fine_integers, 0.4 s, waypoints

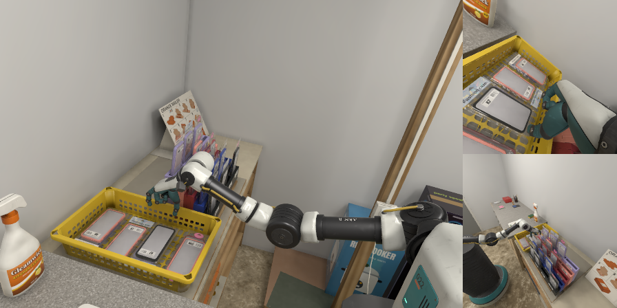R 710 -355 981, 1 0 -100, 99 -10 1, 51, tips 15 9 125, 21 42 63, 4 106 125, -10 38 59, -21 38 54. Base. Camera 433 460 1650, 9 -89 -45, -98 -16 13
70990,-35483,98068,23297,21043,87,5055,1519,883,12474,2063,4227,6345,429,10650,12544,-1027,3754,5880,-2145,3761,5424,0,0,0

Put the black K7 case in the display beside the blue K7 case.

71040,-21940,94286,22278,22066,119,5039,1509,903,12475,2074,4191,6372,426,10656,12539,-1019,3778,5909,-2058,3743,5443,-5,-3,-1
